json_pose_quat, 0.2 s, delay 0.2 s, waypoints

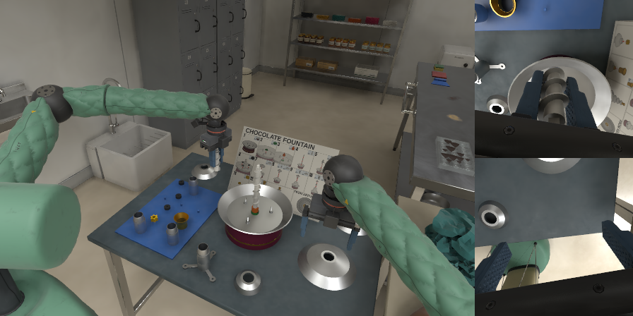R 553 -441 273, 0 0 -100, 0 -100 0, 110. L 775 -21 271, 0 1 -100, 94 -34 0, 26. Base. Camera -77 -417 885, 79 29 -54, 36 -93 3
{"right": {"position": [0.553, -0.441, 0.273], "rotation": [0.000, 1.000, 0.000, -0.001], "gripper": 0.110}, "left": {"position": [0.775, -0.021, 0.271], "rotation": [0.002, -0.820, -0.573, -0.001], "gripper": 0.026}, "base": [0.000, 0.000, 0.000]}

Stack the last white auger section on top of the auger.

{"right": {"position": [0.554, -0.441, 0.273], "rotation": [0.001, 1.000, 0.000, -0.001]}, "left": {"position": [0.773, -0.122, 0.340], "rotation": [-0.002, -0.820, -0.573, -0.002], "gripper": 0.001}}
